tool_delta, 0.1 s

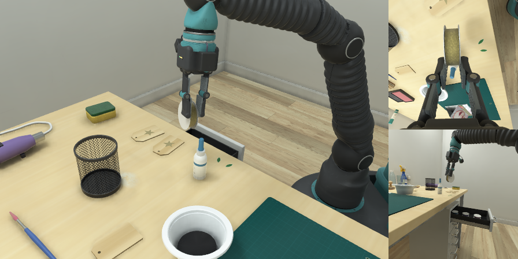R 10 339 606, -4 98 -19, 90 12 42, 19. Camera 695, 2 54 84, 100 -3 0

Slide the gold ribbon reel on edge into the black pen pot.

R498486495507494516490
